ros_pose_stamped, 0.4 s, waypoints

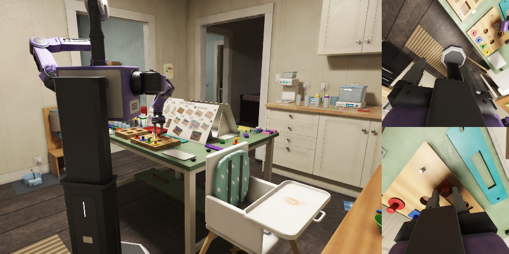R 632 -86 64, 0 0 -100, 41 -91 0, 35. L 475 253 460, 0 0 -100, 0 -100 0, 94. Base. Camera -1031 -641 504, 96 18 -22, 18 -98 0
right_pose: {position: {x: 0.6320, y: -0.0859, z: 0.0638}, orientation: {x: -0.977, y: -0.211, z: -0.002, w: 0.001}}
right_gripper: {position: 0.0348}
left_pose: {position: {x: 0.4749, y: 0.2527, z: 0.4604}, orientation: {x: 1.000, y: 0.000, z: 0.001, w: 0.001}}
left_gripper: {position: 0.0940}
base: {forward: 0.0000, left: 0.0000, turn_left: 0.000}

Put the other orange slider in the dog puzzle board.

right_pose: {position: {x: 0.6056, y: -0.1620, z: 0.0938}, orientation: {x: -0.978, y: -0.211, z: -0.001, w: 0.002}}
left_pose: {position: {x: 0.4755, y: 0.2526, z: 0.4608}, orientation: {x: 1.000, y: 0.000, z: 0.001, w: 0.000}}
base: {forward: 0.0000, left: 0.0001, turn_left: 0.000}
